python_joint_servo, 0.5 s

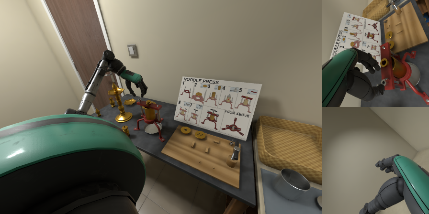R joints 6 14 63 128 87 -63 44, 385 -449 376, 71 70 11, 67 -71 21, 96, tips 15 -12 123, 21 106 124, 4 106 125, -13 107 122, -28 104 102. L joints -2 69 52 76 95 -107 -70, 344 608 248, 12 4 -99, -65 76 -5, 32, tips 15 -23 124, 24 -70 125, 6 -71 125, -10 -40 66, -21 -40 59. Torso joints 264. Base. Head 52 29. Camera 103 71 518, 49 69 -54, 78 -62 -8
right.servo_j([0.107, 0.236, 1.091, 2.240, 1.514, -1.107, 0.774])
right.gripper.move(0.096)
right.move_thumb(0.015, -0.012, 0.123)
right.move_index(0.021, 0.106, 0.124)
right.move_middle(0.004, 0.106, 0.125)
right.move_ring(-0.013, 0.107, 0.122)
right.move_little(-0.028, 0.104, 0.102)
left.servo_j([-0.035, 1.200, 0.905, 1.334, 1.653, -1.863, -1.221])
left.gripper.move(0.032)
left.move_thumb(0.015, -0.023, 0.124)
left.move_index(0.024, -0.070, 0.125)
left.move_middle(0.006, -0.071, 0.125)
left.move_ring(-0.010, -0.040, 0.066)
left.move_little(-0.021, -0.040, 0.059)
torso.move(0.264)
base.move(0.000, 0.000, 0.000)
head.move(0.901, 0.502)

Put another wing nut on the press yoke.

right.servo_j([0.108, 0.237, 1.091, 2.238, 1.514, -1.107, 0.774])
left.servo_j([-0.026, 1.195, 0.884, 1.421, 1.659, -1.840, -1.166])
left.gripper.move(0.036)
left.move_thumb(0.015, -0.021, 0.124)
left.move_index(0.024, -0.072, 0.125)
left.move_middle(0.006, -0.073, 0.125)
